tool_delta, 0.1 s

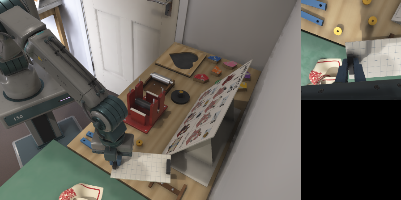R -86 635 355, -1 100 0, 100 1 -8, 11. Base. Camera 753, 2 71 70, 100 -3 0

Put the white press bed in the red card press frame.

R516474466500500482489 B500500500
